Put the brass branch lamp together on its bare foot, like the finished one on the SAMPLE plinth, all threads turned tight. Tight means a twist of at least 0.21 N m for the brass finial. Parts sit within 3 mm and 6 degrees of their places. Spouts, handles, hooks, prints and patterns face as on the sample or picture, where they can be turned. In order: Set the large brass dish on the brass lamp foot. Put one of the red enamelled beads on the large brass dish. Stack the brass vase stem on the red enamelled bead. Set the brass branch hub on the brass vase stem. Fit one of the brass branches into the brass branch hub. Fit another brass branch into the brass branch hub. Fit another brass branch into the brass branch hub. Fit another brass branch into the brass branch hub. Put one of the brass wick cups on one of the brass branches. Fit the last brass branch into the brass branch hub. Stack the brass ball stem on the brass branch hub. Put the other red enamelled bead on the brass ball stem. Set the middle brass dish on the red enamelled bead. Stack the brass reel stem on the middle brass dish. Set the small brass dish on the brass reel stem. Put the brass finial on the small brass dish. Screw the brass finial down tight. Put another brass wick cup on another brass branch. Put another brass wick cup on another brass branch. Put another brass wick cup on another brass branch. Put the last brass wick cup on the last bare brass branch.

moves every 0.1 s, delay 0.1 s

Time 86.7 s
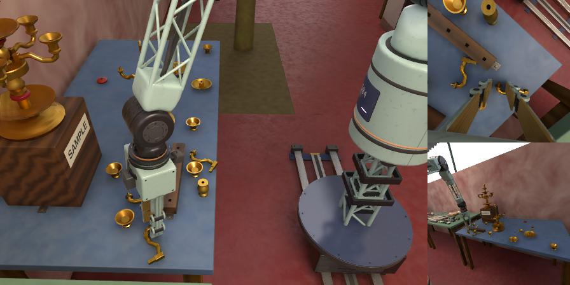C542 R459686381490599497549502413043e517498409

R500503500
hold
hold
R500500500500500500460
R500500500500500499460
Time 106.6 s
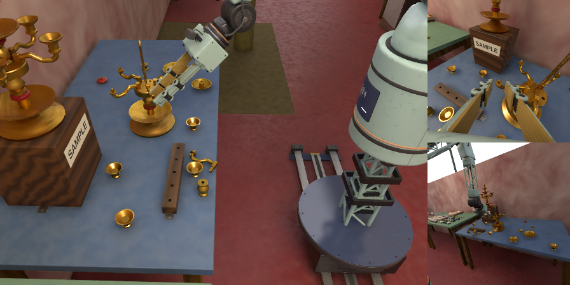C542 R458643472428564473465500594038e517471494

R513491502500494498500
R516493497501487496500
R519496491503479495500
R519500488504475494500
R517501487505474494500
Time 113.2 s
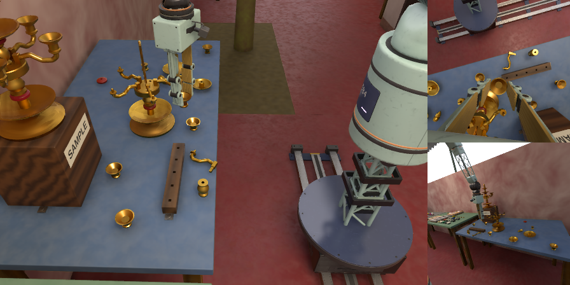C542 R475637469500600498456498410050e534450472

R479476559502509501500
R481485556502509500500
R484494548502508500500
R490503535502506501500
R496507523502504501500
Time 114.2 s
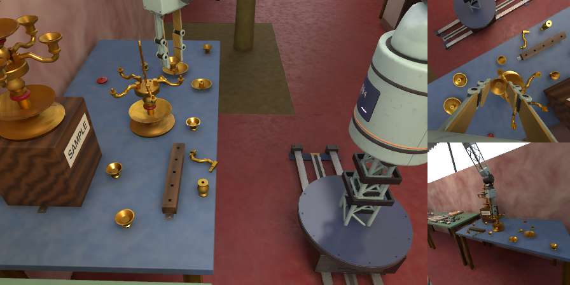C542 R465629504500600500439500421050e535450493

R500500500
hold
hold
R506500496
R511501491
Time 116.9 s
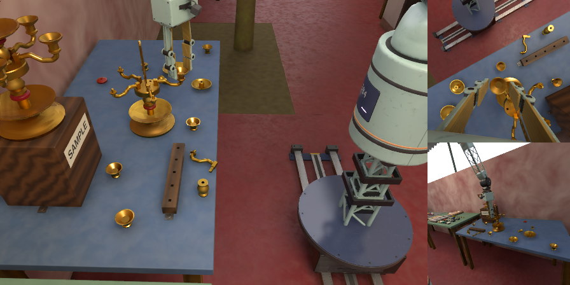C542 R472635499500600500439500421067e534450490

hold
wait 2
R500494500
R501488500
R502482499
R503481496500499499500
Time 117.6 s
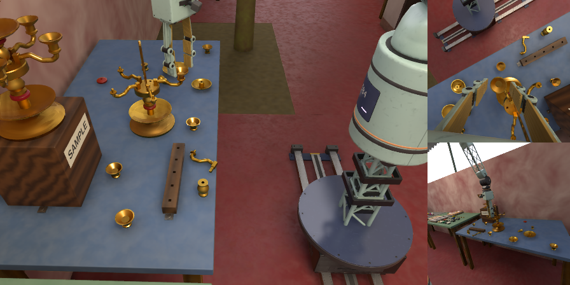C542 R472632499500600500439500421068e536449490

R510486487499497497500
R518495477498495495497
R523507466497492493500
R526518457496489491486
R522530453495487491500
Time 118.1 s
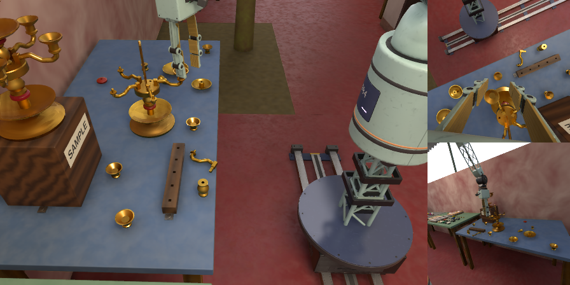C542 R481629486508600497447502415062e539445485

R518538453495486491486
R513543455496485491500
R509546456496484492497
R507548458496484493500
R506548461496485494500
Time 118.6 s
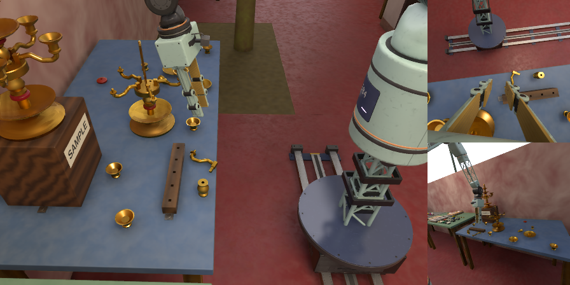C542 R489651461525597497474503403041e523462469

R505545466496487495500
R504539473497490496500
R502531482498493498500
R501524489498496499500
R501515495
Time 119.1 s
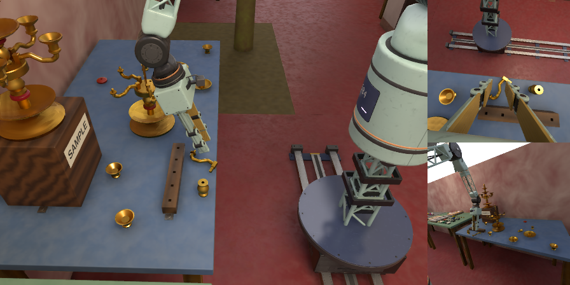C542 R491672446535594500495502400041e510484454

R499509498
hold
R500501501
hold
R500500500
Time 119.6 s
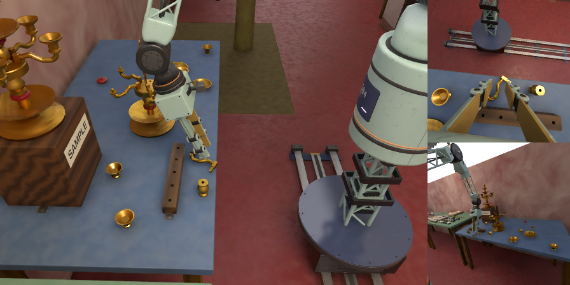C542 R491676446534594499495500400041e508488454

hold
hold
R500508500
R501516499500499500500
R500522499
R500521500
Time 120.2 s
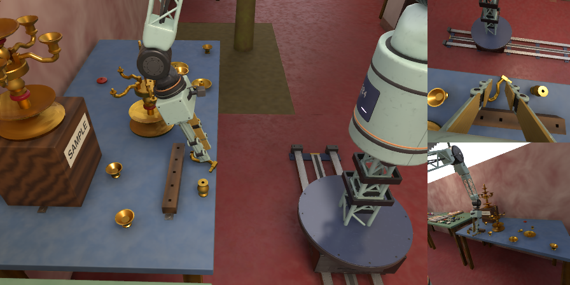C542 R491682445535594499496500400041e505493453

R500517500
R500510500
R500504500
hold
hold
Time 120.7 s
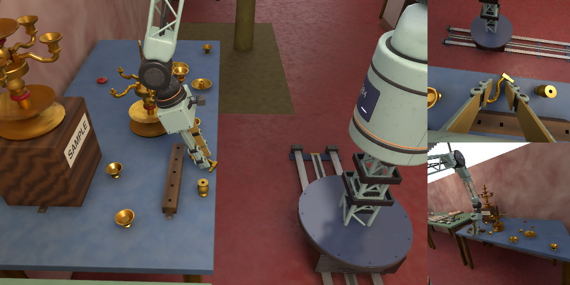C542 R491687445535594499496500400041e503497453

hold
R500500500500500500460
hold
hold
hold
hold
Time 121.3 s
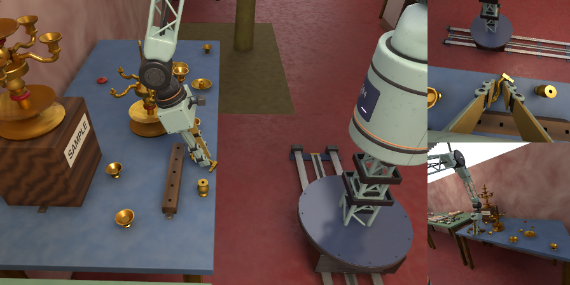C542 R491687445534594499496500400018e503497453

hold
hold
hold
R500495500
R501488501500500501500
R504481506500499502500
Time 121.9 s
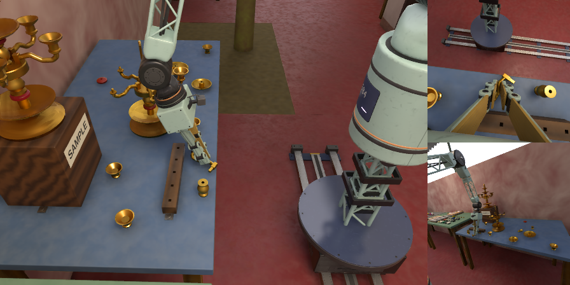C542 R491686445534594499496500400011e504496453

R506477513500499503500
R510475527500498504500
R513474541500496507500
R512475552500495508500
R510477557501494508500
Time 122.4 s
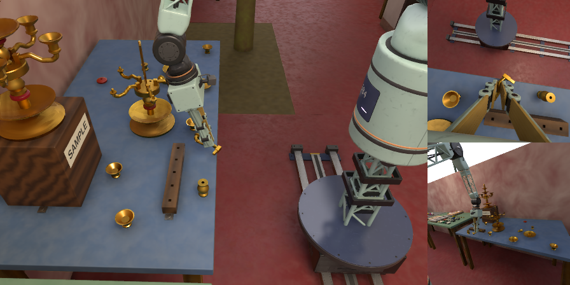C542 R496674457525597499500499400011e511480461

R506482561501494507500
R502487562501494505500
R497492563501494503500
R492497564501494501500
R485500563501494499500
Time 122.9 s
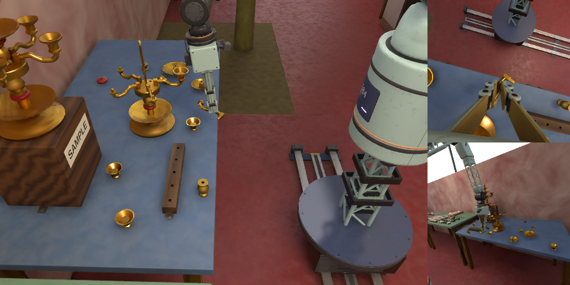C542 R498665490512599499511497401011e519467488

R480505561501494497500
R473511558502493494500
R469516553503493492500
R468522542506492490500
R471525530508493491500
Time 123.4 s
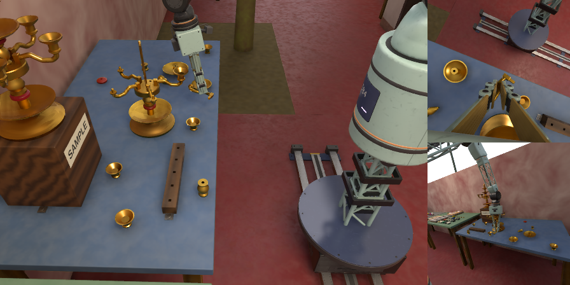C542 R487669522521598499522494403011e516479511

R478525517509494494500
R487522509507495496500
R493515504
R497509501
R499504499501500501500
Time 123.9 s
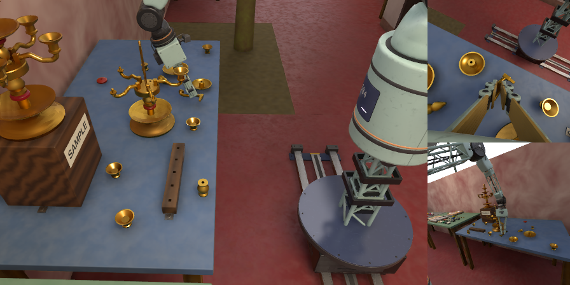C542 R477680532534594510531499405011e505498510

hold
hold
hold
R500504500
R500507500
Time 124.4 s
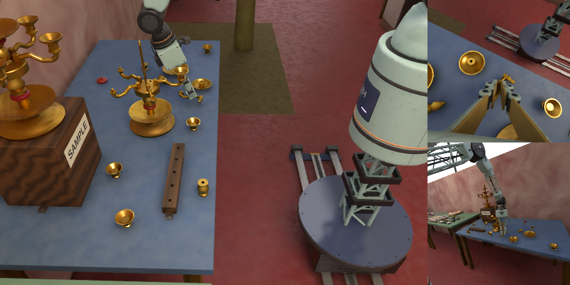C542 R477682532533594511531500405011e505499509

R499509500
R499508500
R500507500
R500505500
R500502500
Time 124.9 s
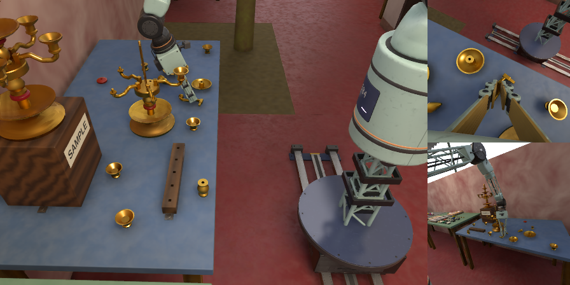C542 R477686532533594511531500405011e503503510

hold
hold
R500500500500500500527
hold
hold
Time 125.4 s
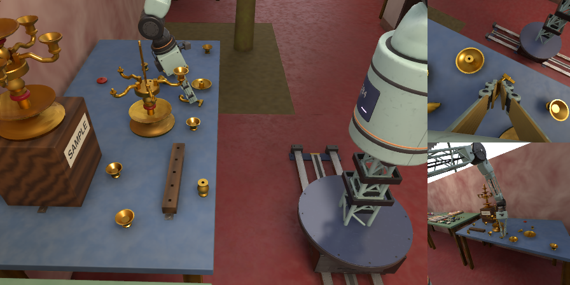C542 R477687532533594511531500405011e503503510

hold
hold
hold
hold
hold
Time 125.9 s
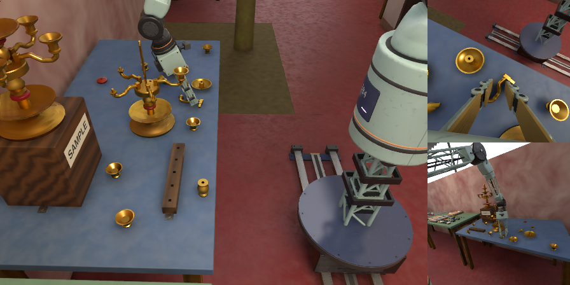C542 R477687532533594511531500405038e503503510

hold
R500494500
R500488500500499501500
R500484502497496503500
R499486504494493505500
R498487506491489508500
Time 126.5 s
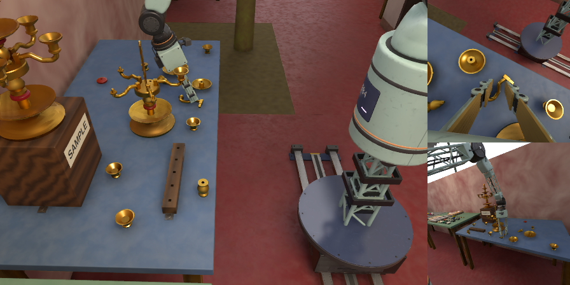C542 R477682532531595510533499406038e505499510

R497488506489486510500
R496489507489485511500
R496491507489486510500
R496492507489486509503
R495493507490486508500
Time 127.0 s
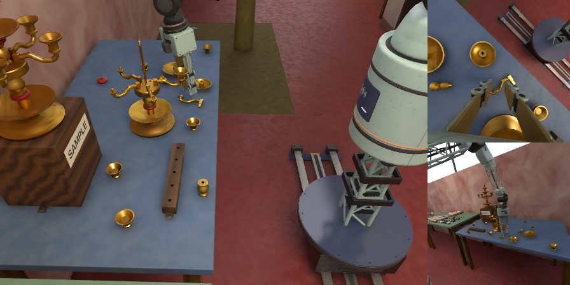C542 R475676535513599498557491418038e514486520

R494494506490486508500
R494496506490487508500
R495497507489487508500
R495498506489487508500
R494498505488487508503
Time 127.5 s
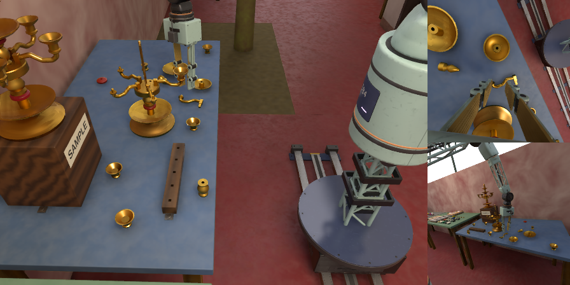C542 R472673539501598482578488439041e520484532

R494499504486487509500
R494500506484486510500
R494501506482485512500
R494502505478484514500
R495503504478485514500
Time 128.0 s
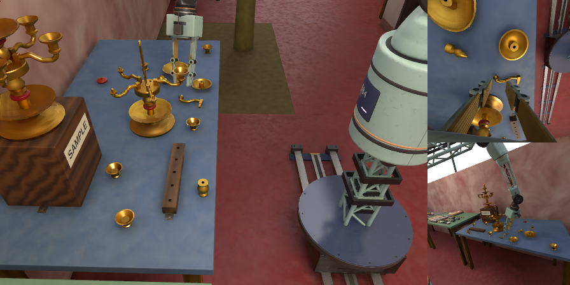C542 R469672542493590458593491466044e524493549

R495505503481488512500
R497505500486492508500
R499506499492497504500
R500505498496499502500
R501503498498500501500
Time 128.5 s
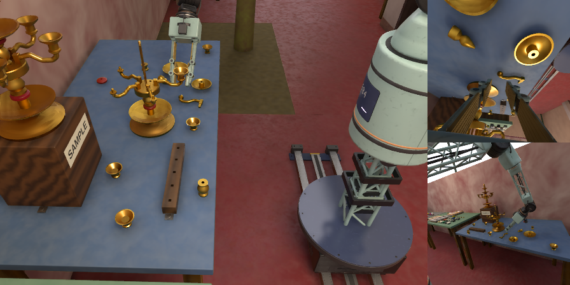C542 R467674543490573433599501487044e525511564

hold
hold
hold
hold
R500504499500501500500
R500509497500502500500
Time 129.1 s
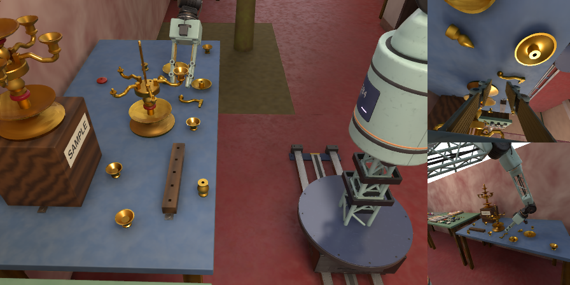C542 R467675542490572431599501487044e525513565

R500516493500504500500
R499520492500506500500
R499519493
R499515495
R499510496
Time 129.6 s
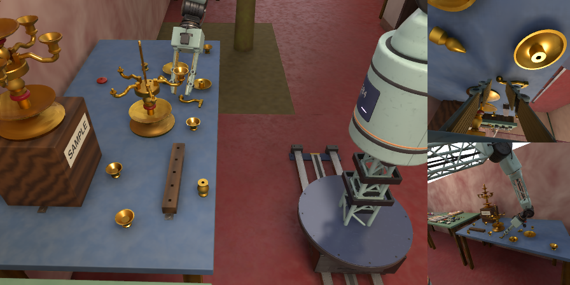C542 R467684539486572432598501480044e523518565

R500506497
hold
R500501499
R500500500500501500500
hold
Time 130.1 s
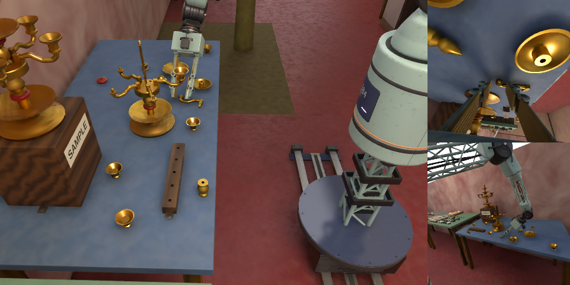C542 R466687538485572432598501480044e522520565

hold
R500500500500500500460
R500500500500500500460
R500500500500500500460
R500500500500500500470
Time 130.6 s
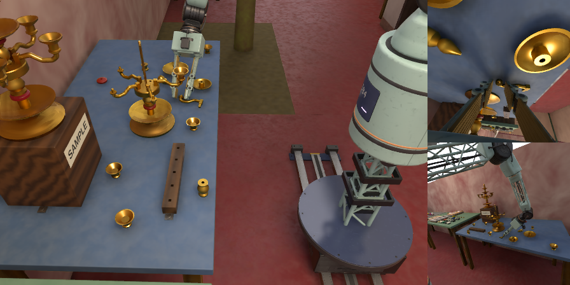C542 R466687538485572432598501479030e522520565

hold
hold
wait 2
R500494500
R499487500501500500500
R499482501504503497500
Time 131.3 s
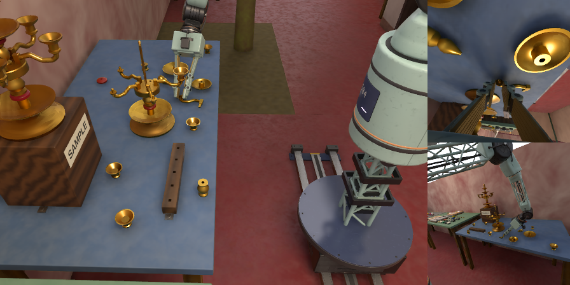C542 R466686538485572432598501479020e522519565

R498479502507506494500
R497475503512510489500
R496473505516515485500
R496474505517516484500
R497477505515515486500
